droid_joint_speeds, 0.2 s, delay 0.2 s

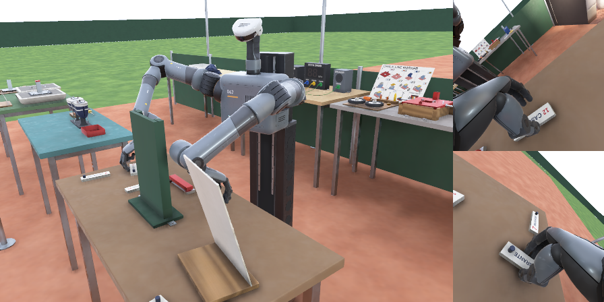R joints 100 99 -125 120 -131 52 -85, 467 -376 17, 0 0 -100, 82 -57 0, 30, tips 16 24 124, 26 70 124, 6 70 124, -13 40 66. L joints 95 40 -120 57 -50 100 4, 545 192 52, -1 -1 -100, 95 -30 -1, 44, tips 16 -16 124, 26 -77 125, 6 -77 125, -13 -40 67. Torso joints 585. Base. Camera 1345 895 612, -73 -60 -34, -63 78 -3

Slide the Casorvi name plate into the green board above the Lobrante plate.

[0.00, 0.00, 0.00, 0.00, 0.00, 0.00, 0.00, 0.86, 0.001, 0.045, -0.010, 0.000, -0.018, -0.004, 0.000, -0.019, -0.006, 0.001, 0.002, -0.012, 0.00, 0.00, 0.00, 0.00, 0.00, 0.00, 0.00, 0.54, 0.000, 0.000, 0.000, 0.000, 0.000, 0.000, 0.000, 0.000, 0.000, 0.000, 0.000, 0.000, 0.000, 0.000, 0.000, 0.00]
